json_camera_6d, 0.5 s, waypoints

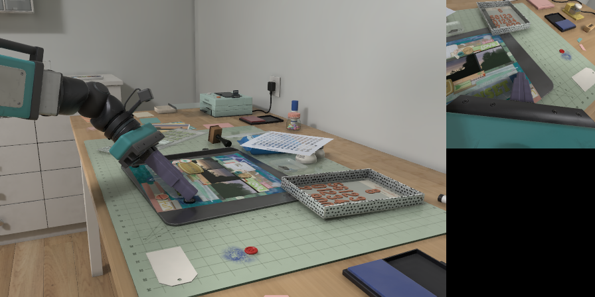R -68 88 821, 72 69 1, -24 26 -94, 0. Camera 336, 0 -96 -27
{"arm": {"position": [-0.068, 0.088, 0.821], "rotation": [0.651, -0.674, -0.350, -0.236, 0.259, -0.937], "gripper": 0.000}}

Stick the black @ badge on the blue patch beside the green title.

{"arm": {"position": [-0.049, 0.063, 0.801], "rotation": [0.646, -0.667, -0.371, -0.269, 0.256, -0.928], "gripper": 0.040}}
